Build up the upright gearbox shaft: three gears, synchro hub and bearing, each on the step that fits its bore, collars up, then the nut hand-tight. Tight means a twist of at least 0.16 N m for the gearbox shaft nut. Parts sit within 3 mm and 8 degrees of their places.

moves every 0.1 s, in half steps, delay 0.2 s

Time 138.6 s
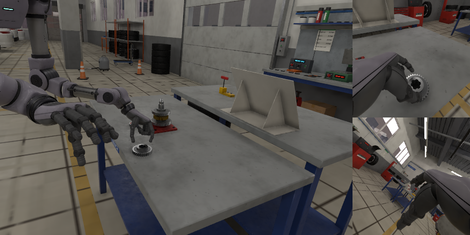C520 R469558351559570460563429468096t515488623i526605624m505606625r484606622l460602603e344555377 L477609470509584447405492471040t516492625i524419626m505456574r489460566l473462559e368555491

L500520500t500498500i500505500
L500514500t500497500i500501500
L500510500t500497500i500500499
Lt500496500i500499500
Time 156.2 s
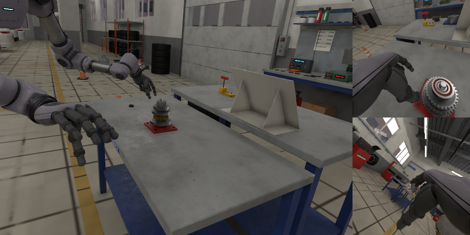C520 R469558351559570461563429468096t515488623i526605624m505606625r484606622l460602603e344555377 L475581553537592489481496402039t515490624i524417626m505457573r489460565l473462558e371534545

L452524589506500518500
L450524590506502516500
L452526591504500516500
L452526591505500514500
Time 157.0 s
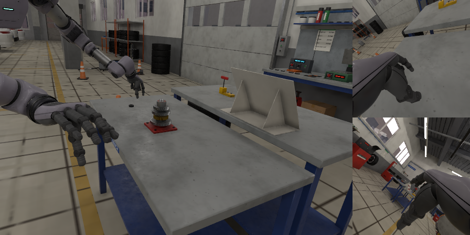C520 R470558351559570460563429468096t515488623i526605624m505606625r484606622l460602603e344555377 L453592591513599496480498402039t515490624i524417626m505457574r489460566l473462559e368507566

L454530583504500509500
L457530578504500509500
L464530567504500507500
L469526556503500505500
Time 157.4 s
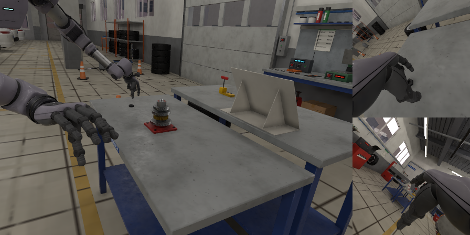C520 R469558351559570460563429468096t515488623i526605624m505606625r484606622l460602603e344555377 L443598610505600498480499402039t515490624i524417626m505457574r489460566l473462559e368507566

L476526543503500505500
L483524535
L491522520
L493518511
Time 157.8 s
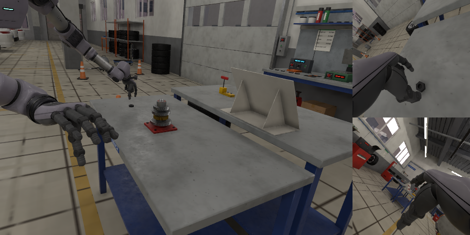C520 R469558351559570460563429468096t515488623i526605624m505606625r484606622l460602603e344555377 L436604623500600499480499402039t515490624i524417626m505457574r489460566l473462559e369514562

L497510503
hold
hold
hold
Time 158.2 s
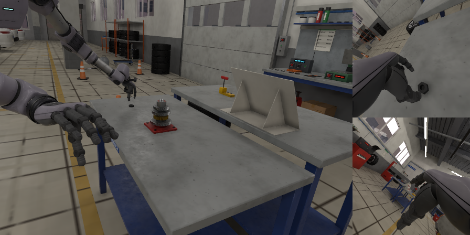C520 R469558351559570460563429468096t515488623i526605624m505606625r484606622l460602603e344555377 L434608626500600500480500402039t515490624i524417626m505457574r489460566l473462559e372519559

L499502496500496500500t501498500i500503500
L498504491500494500500t500496500i499505500
L499510489502490501500
L499516489502488501500t500497500i500505500
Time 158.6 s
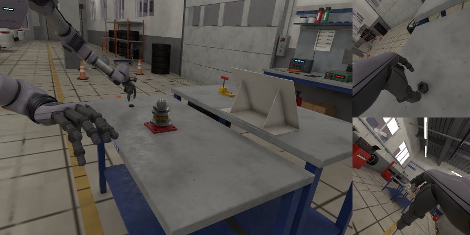C520 R469558351559570460563429468096t515488623i526605624m505606625r484606622l460602603e344555377 L434608625500600500482500402038t515490624i524418626m505457574r489460566l473462559e371519558

L498524491500484500500t500497500i499505500
L500528494500482500500i499505500
L501528498500486500500t500497500i499506500
L501524498500490500500t500496500i499506500
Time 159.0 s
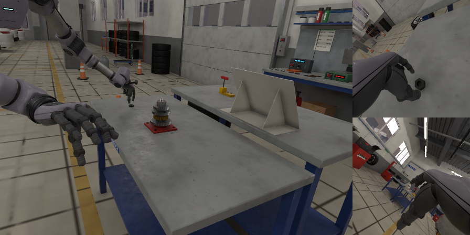C520 R469558351559570460563429468096t515488623i526605624m505606625r484606622l460602603e344555377 L434611623500600501490501401031t515486624i523423626m505457574r489460566l473462559e373523556

L498522499t500496500i499506500
L500518500t500496500i499506500
L500514500t500495500i499506500
L500508500t500495500i499506500
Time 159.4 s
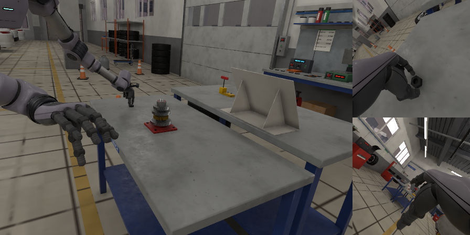C520 R469558351559570460563429468096t515488623i526605624m505606625r484606622l460602603e344555377 L434616623500600500498500400024t515482624i522431626m505457574r489460566l473462559e379528550

Lt500495500i499507500
Lt500499500i500503499
Lt500494499i499507498m500500499
Lt501488497i499512495m500500497r500500497l500500498
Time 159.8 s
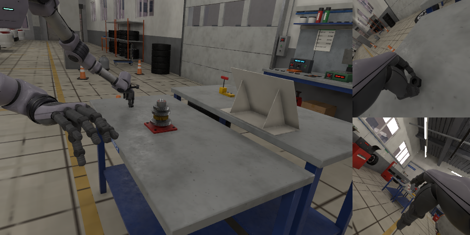C520 R469558351559570460563429468096t515488623i526605624m505606625r484606622l460602603e344555377 L434618623500600500498500400017t515478625i522436627m505457574r489460566l473462559e381529549

Lt502484496i499514495
Li499514495m500500497r500500497l500500497
L500500500t503484497i499515495m500500497r500500497
Lm500500497l500500498
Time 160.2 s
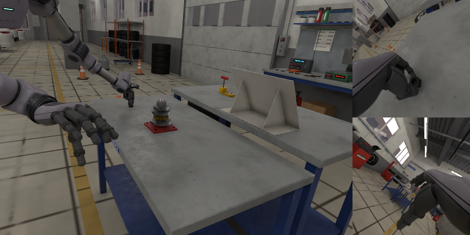C520 R469558351559570460563429468096t515488623i526605624m505606625r484606622l460602603e344555377 L434618623500600500498500400015t514477624i522438625m505456572r489460563l473462558e381529549

Lm500500497r500500497l500500498
hold
L500498500m500500497r500499497l500499498
L500486500
L503470497m500500497r500499498l500499498
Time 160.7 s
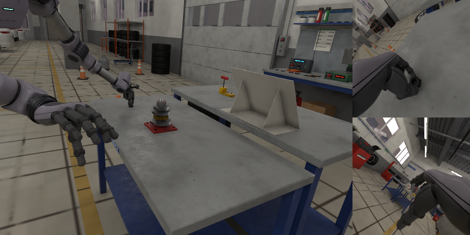C520 R469558351559570460563429468096t515488623i526605624m505606625r484606622l460602603e344555377 L434618623500600500498500400015t514477624i522438626m505456568r489460560l473462555e381529549

L514454485500504500500
L525444469500506500500m500499498r500499499l500499498
L536442447499508502500
L549444430499510502500
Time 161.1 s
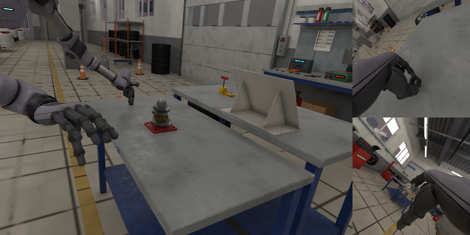C520 R469558351559570460563429468096t515488623i526605624m505606625r484606622l460602603e344555377 L435613621500600501497501400015t514477624i522438626m505456565r488459557l473461553e375525553

L556450419498510499500m500499499r500499499l500499499
L559452414498510499500
L562452413498510501500
L561454415498510501500
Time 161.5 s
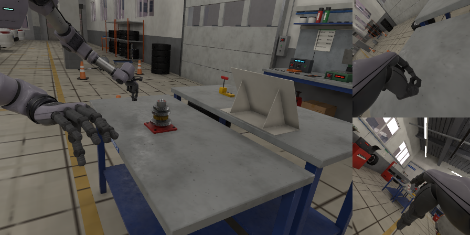C520 R469558351559570460563429468096t515488623i526605624m505606625r484606622l460602603e344555377 L443603611499600502492501400015t514477624i522438626m505455564r488458557l472460551e371518559

L561456415498510499500
L562454413500512500500
L561454415500510500500
L561456415500510500500
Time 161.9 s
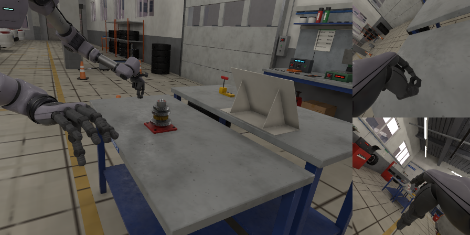C520 R469558351559570460563429468096t515488623i526605624m505606625r484606622l460602603e344555377 L456592591500600501484501401016t514477624i522438626m505455563r488457556l472460551e373519558

L559458416500510500500
L559456414498510499500
L559458416498510499500
L561460415500510500500
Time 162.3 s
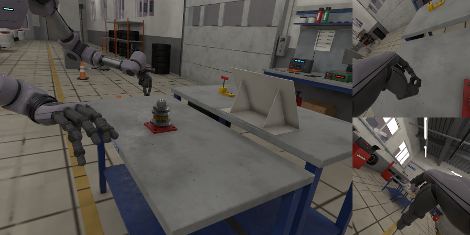C520 R469558351559570460563429468096t515488623i526605624m505606625r484606622l460602603e344555377 L469582572500600501476501403016t514477624i522438626m505455563r488457556l472460551e380529549

L558468418499510502500t504485497
L554474421499510502500
L549484430500508500500
L540494440500506500500
